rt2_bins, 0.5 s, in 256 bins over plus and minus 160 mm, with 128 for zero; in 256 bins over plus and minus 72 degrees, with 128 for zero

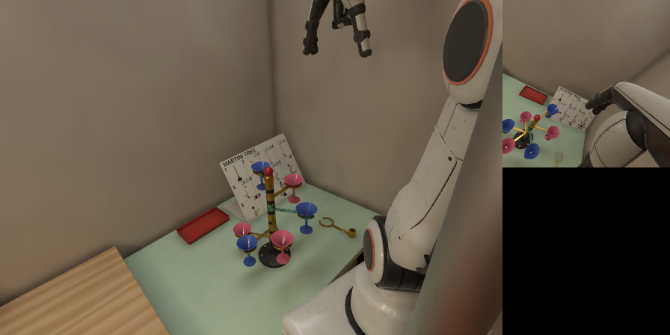R 374 -134 721, 0 0 -100, 100 0 0, 136, tips 21 -16 175, 34 149 177, 9 149 178, -14 57 94, -31 55 85. Base. Camera -106 367 790, 78 -41 -48, -51 -86 -9

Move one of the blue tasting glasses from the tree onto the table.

0 147 123 105 128 128 129 23 128 136 129 128 117 129 128 119 128 128 128 128 128 128 128 128 128 128
